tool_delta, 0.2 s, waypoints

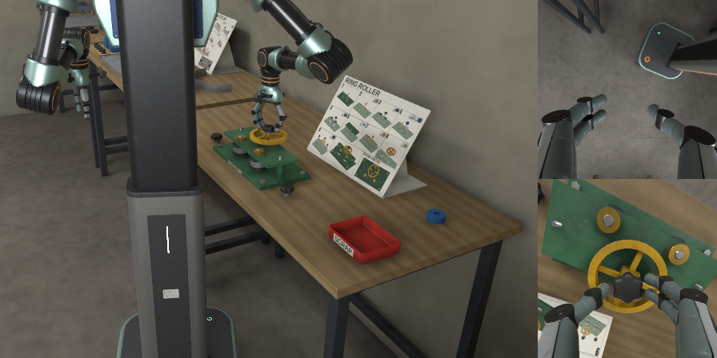R 20 693 1784, 0 100 0, -83 0 55, 46, tips 0 -32 146, 12 31 147, -12 31 147. L -587 646 1757, 0 100 0, 44 0 -90, 55, tips 0 37 145, 12 -35 147, -12 -36 147. Base. Camera 1687, 1 45 89, 100 -3 0

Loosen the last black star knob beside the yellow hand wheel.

R500500500500500554501t500500500i500500500m500500500 L500500500500500500501t500501500i500499500m500500500 B500500500
